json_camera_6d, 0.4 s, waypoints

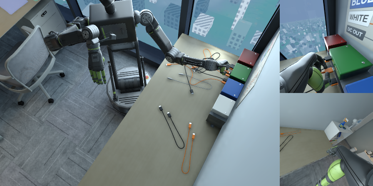R -192 -108 1191, 8 44 89, 10 89 -45, 96, tips 15 -12 123, 21 106 124, 4 106 125, -13 107 122, -28 104 102. L 597 -148 1560, 51 56 65, -47 82 -34, 4, tips 18 -32 107, 19 -58 109, 6 -45 63, -10 -42 56, -22 -42 51. Base. Camera 1526, -8 -44 -89
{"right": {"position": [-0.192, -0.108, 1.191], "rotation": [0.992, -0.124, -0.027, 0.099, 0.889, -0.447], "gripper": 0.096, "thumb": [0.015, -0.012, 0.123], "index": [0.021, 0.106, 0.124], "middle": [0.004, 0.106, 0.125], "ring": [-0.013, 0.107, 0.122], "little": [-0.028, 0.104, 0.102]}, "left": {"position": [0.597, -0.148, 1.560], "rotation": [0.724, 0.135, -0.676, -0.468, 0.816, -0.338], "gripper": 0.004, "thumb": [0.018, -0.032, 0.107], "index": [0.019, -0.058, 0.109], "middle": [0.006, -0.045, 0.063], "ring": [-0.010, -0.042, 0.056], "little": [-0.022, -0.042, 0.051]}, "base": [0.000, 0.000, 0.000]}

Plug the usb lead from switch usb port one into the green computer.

{"right": {"position": [-0.192, -0.108, 1.191], "rotation": [0.992, -0.125, -0.028, 0.100, 0.889, -0.447], "gripper": 0.096, "thumb": [0.015, -0.012, 0.123], "index": [0.021, 0.106, 0.124], "middle": [0.004, 0.106, 0.125], "ring": [-0.013, 0.107, 0.122], "little": [-0.028, 0.104, 0.102]}, "left": {"position": [0.599, -0.147, 1.559], "rotation": [0.720, 0.139, -0.680, -0.475, 0.813, -0.336], "gripper": 0.000, "thumb": [0.020, -0.051, 0.096], "index": [0.022, -0.039, 0.096], "middle": [0.006, -0.045, 0.063], "ring": [-0.010, -0.042, 0.056], "little": [-0.022, -0.042, 0.051]}, "base": [0.000, 0.000, 0.000]}
